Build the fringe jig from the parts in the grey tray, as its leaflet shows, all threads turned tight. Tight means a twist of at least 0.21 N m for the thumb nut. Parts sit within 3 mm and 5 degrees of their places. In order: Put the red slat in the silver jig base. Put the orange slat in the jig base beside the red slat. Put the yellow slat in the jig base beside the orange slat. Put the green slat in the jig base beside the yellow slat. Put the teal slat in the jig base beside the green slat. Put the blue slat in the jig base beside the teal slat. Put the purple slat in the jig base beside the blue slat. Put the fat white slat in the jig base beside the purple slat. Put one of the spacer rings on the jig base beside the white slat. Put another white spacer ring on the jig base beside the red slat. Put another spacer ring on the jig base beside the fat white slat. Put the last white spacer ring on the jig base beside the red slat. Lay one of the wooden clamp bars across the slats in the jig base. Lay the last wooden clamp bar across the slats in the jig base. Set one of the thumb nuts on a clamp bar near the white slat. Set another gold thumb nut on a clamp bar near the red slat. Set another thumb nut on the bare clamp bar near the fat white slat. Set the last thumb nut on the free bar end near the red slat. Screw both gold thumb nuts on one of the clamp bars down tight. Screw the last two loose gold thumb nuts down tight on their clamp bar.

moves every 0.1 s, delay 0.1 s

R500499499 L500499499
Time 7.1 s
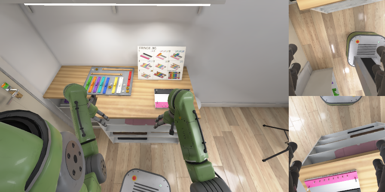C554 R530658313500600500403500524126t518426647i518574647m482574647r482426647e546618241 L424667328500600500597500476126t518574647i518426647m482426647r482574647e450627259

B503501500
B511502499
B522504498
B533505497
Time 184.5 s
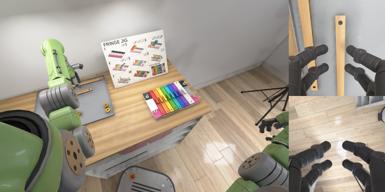C554 R637639296500600500480500598018t518483647i518517646m482517646r482483646e579600253 L389648379500600500536500407029t518523647i518477647m482478647r482522647e423591310

hold
L496502496500499500500
L491504493
L482509488500498500500
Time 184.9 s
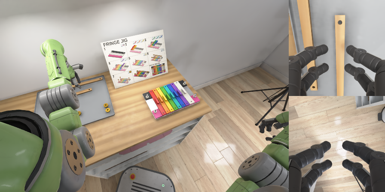C554 R637639296500600500480500598018t518483647i518517646m482517646r482483646e579600253 L386650377500600500537500407029t518523647i518477647m482478647r482522647e423592309

L475512484500497500500
L471516482500497500500
L471518482500497500500
L477521485
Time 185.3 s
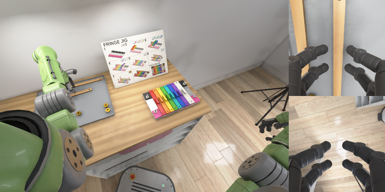C554 R637639296500600500480500598018t518483647i518517646m482517646r482483646e579600253 L376656371500600500541500409029t518523647i518477647m482478647r482522647e418595306

L484522490
L492518495
L497512497
hold
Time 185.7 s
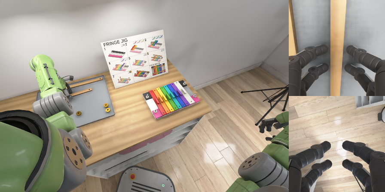C554 R637639296500600500480500598018t518483647i518517646m482517646r482483646e579600253 L372664369500600500541500409029t518523647i518478647m482478647r482522647e415599305

L501502498
hold
hold
Lt500495500i500505500m500505500r500495500
hold
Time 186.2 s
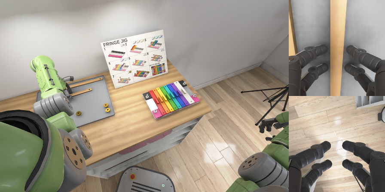C554 R637639296500600500480500598018t518483647i518517646m482517646r482483646e579600253 L372664369500600500541500409028t518522647i518477647m482478647r482522647e415599305

Lt500495500i500505500m500506500
Lt500495500i500506500m500506500r500494500
Lt500495500i500505500m500501500r500494500
Lt500500499i500501500r500494500
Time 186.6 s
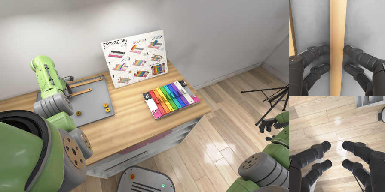C554 R637639296500600500480500598018t518483647i518517646m482517646r482483646e579600253 L371663369500600500541500409019t518517647i518482647m482482647r482518647e415599305

Lt500495498i500505498m500506498r500495498
Lt500490496i500514495m500515495r500487495
Lt500484494i500522491m500522491r500480491
Lt500484494i500523490m500523490r500479491
L501497498
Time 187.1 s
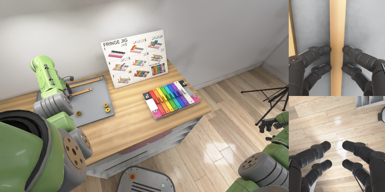C554 R637639296500600500480500598018t518483647i518517646m482517646r482483646e579600253 L372664369500600500541500409016t518516646i518483646m482484647r482516646e416599305

L501489498
L504473499
L510456500t500485493
L525455500
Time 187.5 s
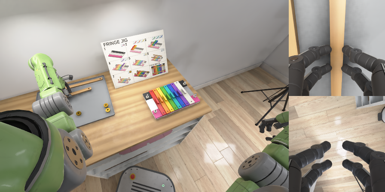C554 R637638296500600500480500598018t518483647i518517646m482517646r482483646e579600253 L373657368500600500541500409016t518516647i518483646m482484646r482516646e417595304

L545470501
L561487501
L567495502
L567498501
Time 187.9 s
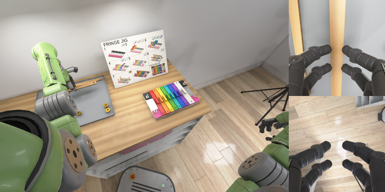C554 R637639296500600500480500598018t518483647i518517646m482517646r482483646e579600253 L395646370499600500541501409016t518515646i518483646m482484646r482516646e429593300

L567500501
L567500501
L567499502
L567499502
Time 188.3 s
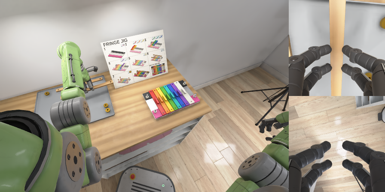C554 R637639296500600500480500598018t518483647i518517646m482517646r482483646e579600253 L422646371499600500541501409016t518515646i518483646m482484646r482516646e441593296

L567500502500501499500
L567500501
L566500501
L566499501
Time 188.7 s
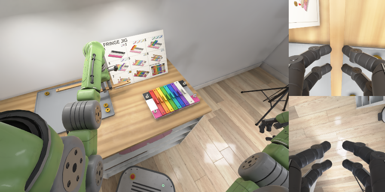C554 R637639296500600500480500598018t518483647i518517646m482517646r482483646e578600253 L450646371499600500540500409016t518515646i518483646m482484646r482516646e451592295

L565499502
L565500502
L565499502
L565499501
